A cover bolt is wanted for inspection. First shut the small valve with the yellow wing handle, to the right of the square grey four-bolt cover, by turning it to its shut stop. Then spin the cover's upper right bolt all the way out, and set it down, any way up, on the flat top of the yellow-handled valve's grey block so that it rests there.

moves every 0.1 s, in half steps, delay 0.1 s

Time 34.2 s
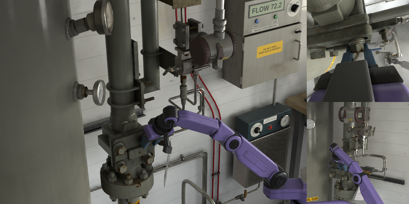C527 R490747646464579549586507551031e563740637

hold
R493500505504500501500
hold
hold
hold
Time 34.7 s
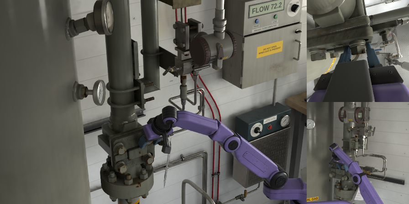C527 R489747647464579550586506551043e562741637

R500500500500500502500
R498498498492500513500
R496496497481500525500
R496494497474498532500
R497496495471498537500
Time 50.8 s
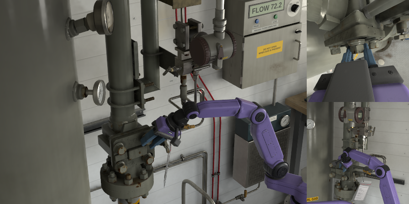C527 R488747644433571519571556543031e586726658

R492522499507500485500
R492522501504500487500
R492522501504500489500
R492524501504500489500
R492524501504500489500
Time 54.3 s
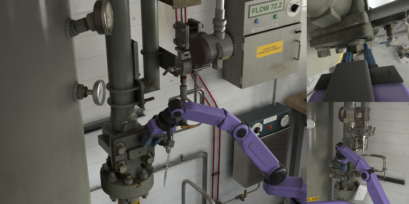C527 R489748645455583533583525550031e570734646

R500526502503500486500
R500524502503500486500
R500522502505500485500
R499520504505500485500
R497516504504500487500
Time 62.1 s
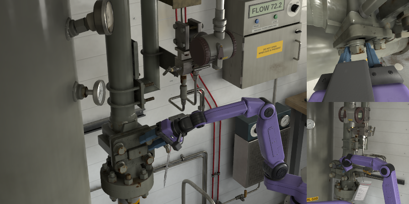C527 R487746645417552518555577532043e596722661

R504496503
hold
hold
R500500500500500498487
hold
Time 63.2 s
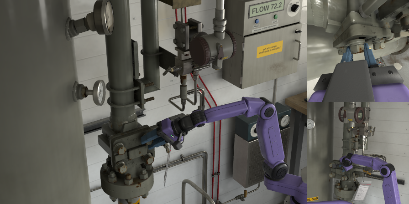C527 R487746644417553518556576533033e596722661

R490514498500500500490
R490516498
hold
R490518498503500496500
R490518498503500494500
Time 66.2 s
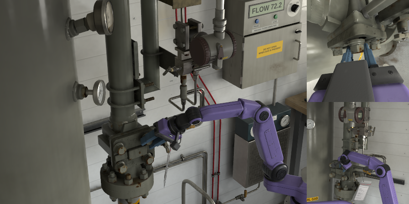C527 R488747645426563524567563540032e591723657

hold
R494526499506500489500
R494526499506500487500
R494524499506500487500
R494522499506500487500
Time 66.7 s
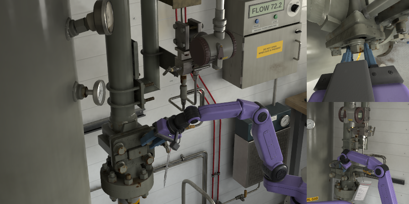C527 R488747645429566525569559541032e589724656

R496522501507500485500
R498518502507500485500
R498516502509500483500
R497512504509500483500
R497512504506500487500
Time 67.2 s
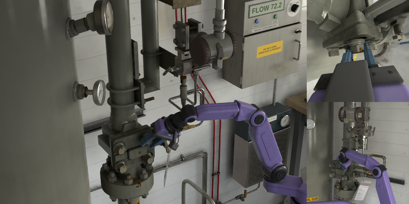C527 R488747645434570528574552544032e586725654

hold
hold
R497512504503500492500
R499514504507500485500
R501516504509500481500
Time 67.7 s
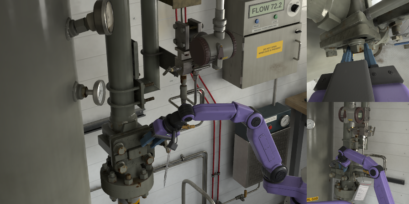C527 R488747645440573532577544546032e582727651

R501516504510500479500
R501518504510500479500
R501518504509500483500
R501518504506500487500
R501520504504500489500
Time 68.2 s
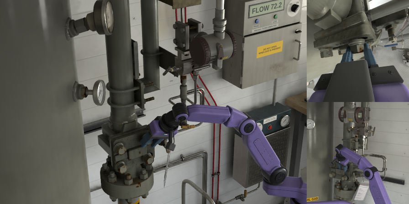C527 R489747645449577537582531549032e576730647

R501520504504500489500
R501520504504500489500
R503522505504500489500
R503522505504500489500
R503522505504500489500
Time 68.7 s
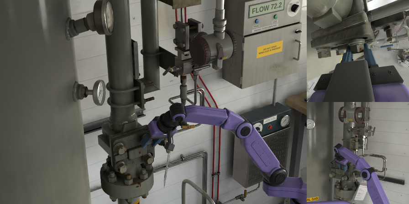C527 R489747646453579540583524550032e572732645

R503522505504500489500
R503524505504500489500
R503524505504500489500
R503524505504500489500
R503524505504500489500
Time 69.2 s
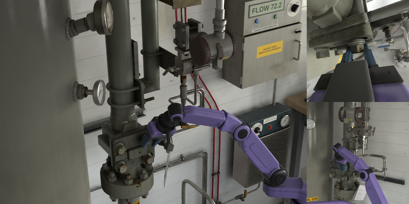C527 R489747646456580541584521550032e571733643

R503524505504500489500
R505524505506502489500
R505524505504502489500
R505524505504500487500
hold
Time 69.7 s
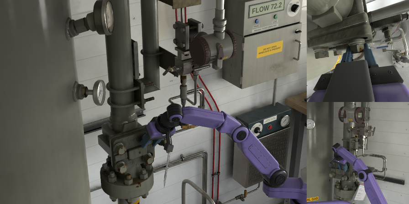C527 R489747646458580543585517551032e569734642

R505524507504502487500
hold
R505524507503500486500
R505524507503500486500
R505524507503502486500
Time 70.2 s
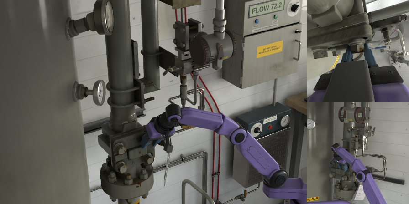C527 R490748646460580545585514551032e568735641

R507524507503502486500
R507524507503502486500
R507524507505502485500
hold
R507524507503502486500
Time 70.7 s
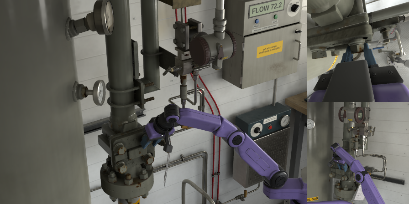C527 R490748646462580546585511551032e565737639

R507524507503502484500
hold
R507522507504502487500
R505518507505502485500
R505514507505502485500
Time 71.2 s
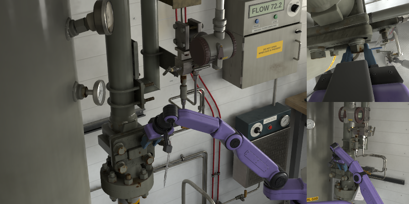C527 R490748646466581548586506551032e562740637

R503512507
hold
R503512507
hold
hold
R501510504e496504489
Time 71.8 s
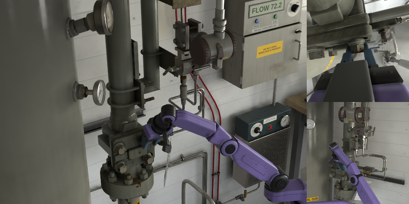C527 R490748646468581548586504551032e559743634

R503508505e497504481
Re499504486
hold
hold
R503508505501500494500e489514496
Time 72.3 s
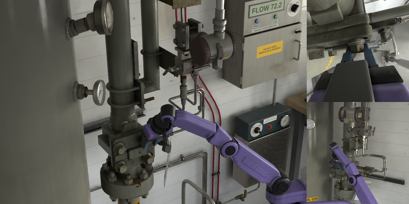C527 R490748646468582548586503551032e559743632

R503508505499500494511e480522496
Re486516499
hold
hold
hold
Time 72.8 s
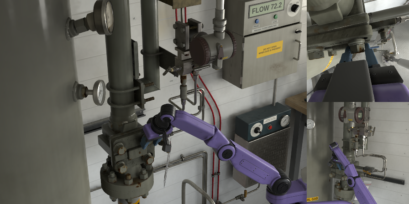C527 R490748646469582548586502551043e557746631

R500498500498500502500e527468509
R498496500494500509500
R502500498492500511500
R500500498492498511500
R498498498494498511500
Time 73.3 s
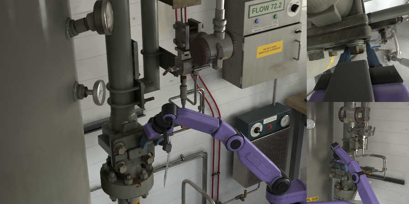C527 R490748646465583544586509551043e568735635

R498498500494500511500e534476502
R498498500492500513500e535478498
R498496498488498522500e554468506
R496498497482498533500e576458516
R496498497477498538500e584462519
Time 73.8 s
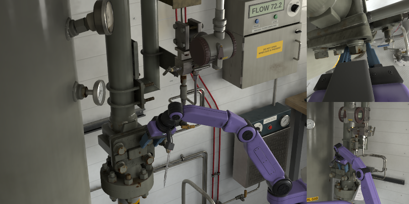C527 R490748646451579537582528550043e582726637

R496498497474498540500
R497498495474496542500
R497496495476496542500
R496496497477498535500
R496498499483498527500
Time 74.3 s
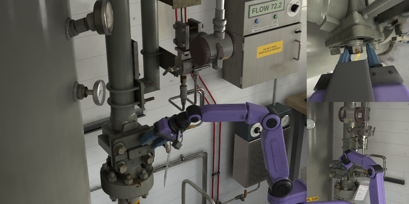C527 R488747645422560518562567540044e600720641

R498500502491500519500
hold
R502502500500500500500
hold
hold
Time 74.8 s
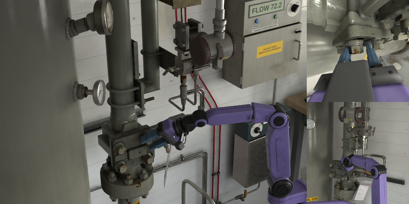C527 R488746645416552514553577536044e603720642

R502502502506502487500
R501500504513504474500
R501500504518504467500
R502502502522504467500
R502504502521504471500
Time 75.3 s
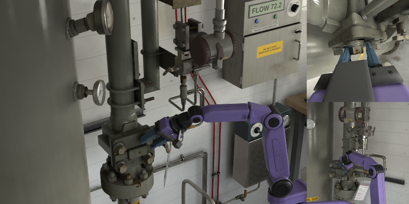C527 R488746645426564520566564540043e597721641

R500504502518502477500
R500502502513502486500
hold
R500500500500500500500
hold
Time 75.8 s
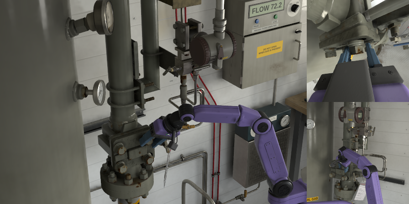C527 R489747646438572531576545546043e588723638

R500500500500500500487
hold
hold
hold
R501500506
R499504504500502500497
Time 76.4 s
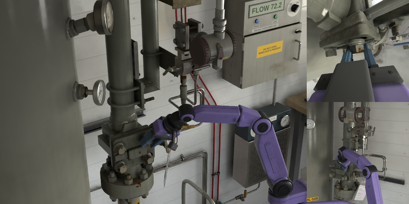C527 R488747645438572531576546546032e588724638

R495510503500502500490
R495514503500500500490
R497518504500500500490
R497520506503502494500
R499522506506502487500
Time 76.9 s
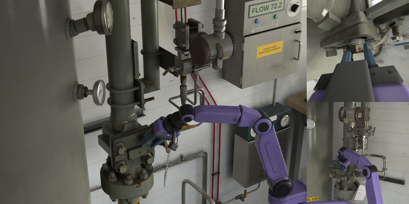C527 R488747645437572531576546546032e589723638

R501522506509500483500
R501524506509502481500
R501524508512502480500
R503524509512502480500
R503524509509502483500
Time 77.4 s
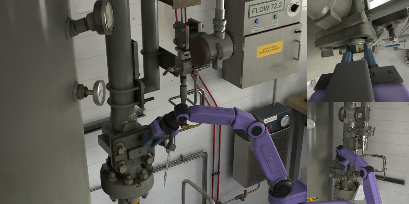C527 R489747645447577537581532549032e581726636

R503526509509502485500
R503526509509502485500
R503526509506502487500
R503528509506502487500
R503528509508502487500
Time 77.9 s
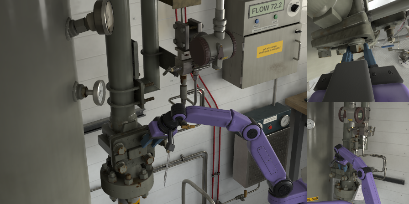C527 R489747645451578539583526550031e579728635

R503528509508500487500
R503528509508500487500
R504530509506500487500
R504530509506502487500
R504530509506502487500
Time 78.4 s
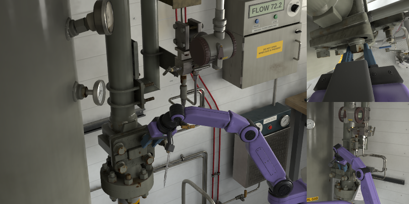C527 R489747646454579542584522550031e576729634

R504530509506502487500
R504530509504500487500
R504530509504500487500
R504530511505502485500
hold
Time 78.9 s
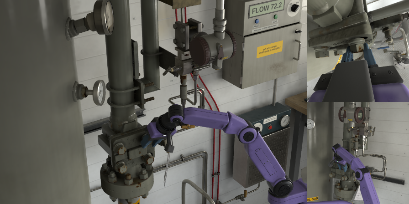C527 R489747646456579543584519551031e575730634

R504530511504500487500
hold
R504530511503502484500
R506530511505502485500
R506530511505500485500
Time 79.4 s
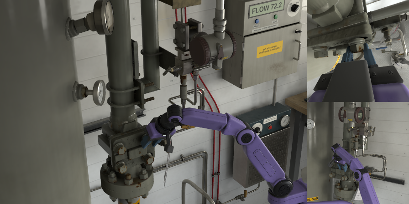C527 R490747646458579545585516551031e573731633

hold
R506530511503502484500
R506530511503502484500
R506530511505502485500
hold
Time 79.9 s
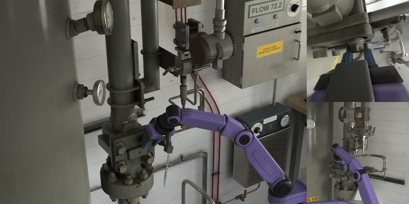C527 R490748646460579546585512551031e571733633

R506530511503502484500
R500500500500500500500
hold
hold
hold
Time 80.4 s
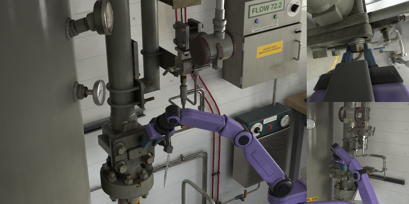C527 R490747646460579546585513551031e571733633

hold
R500500502498498498500
R499500504497498495512
hold
R499500506501500496500
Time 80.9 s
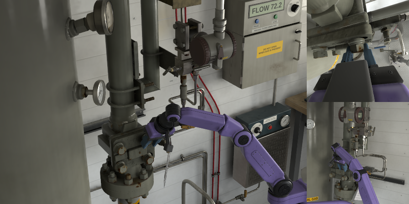C527 R490747646460581544585514551031e571733633

hold
R500502500501498496500
R500498498
R500496500
hold
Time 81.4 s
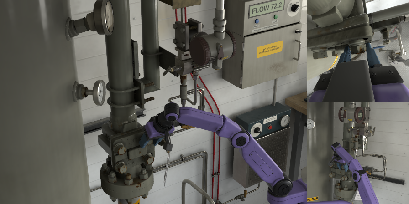C527 R490747646462581544585512551043e569734633

R502498502
hold
R500500500
R498500500498500502500
R496500497491500515500
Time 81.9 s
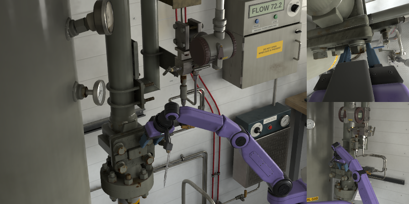C527 R490747646461581544585513551043e569734634

R496500497485500526500
R499500496489500518500
hold
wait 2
R500502500500500500487
R502502500
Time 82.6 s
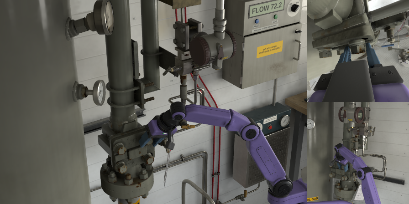C527 R489747646452579538583527550043e578728636

hold
hold
R500500500
R498506500500500502497
R498510500
R500514502e505500493
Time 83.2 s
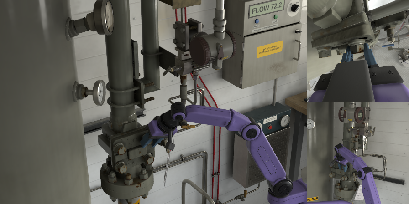C527 R489747645451578538582528549032e579728636

R500516502500500498490
R502516502501500496490
R502516502501500496490
hold
R502518502503500494500
R502520502503500492500
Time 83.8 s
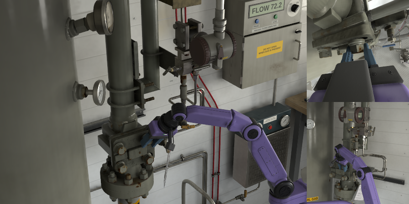C527 R489747645450578538582529549032e579728634

R502520502503498492500
R504522503503498492500
R504522503504498491500
hold
R504524503504500491500
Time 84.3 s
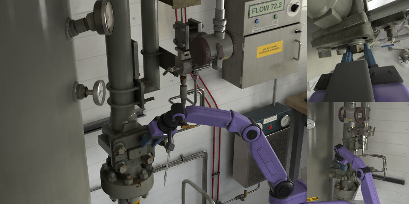C527 R489747646452579539583526549032e578729634

R504524503506500489500
hold
R504524503504498489500
hold
R506524503506500489500
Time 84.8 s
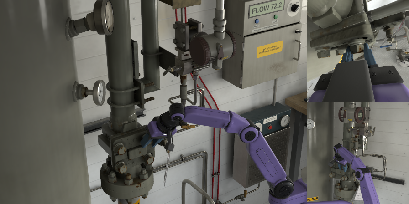C527 R489747646454579540583524550032e576729634

R505524505506500489500
R505524505506500489500
R505524505504500487500
hold
hold
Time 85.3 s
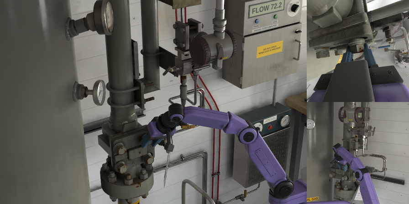C527 R489747646455579542584521550032e575730633

hold
R505526505504500491500
hold
R505526505502500488500
hold
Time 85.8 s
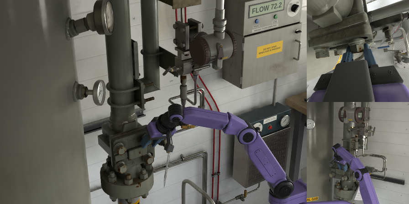C527 R489747646456579543584520550032e575730633

R505526505504500489500
hold
hold
R505526505504500489500
hold
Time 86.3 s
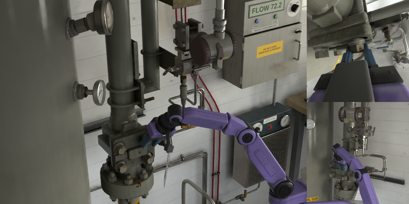C527 R489747646457579544584518550032e574731633

hold
R505526505504500489500
hold
hold
R505526505502500488500
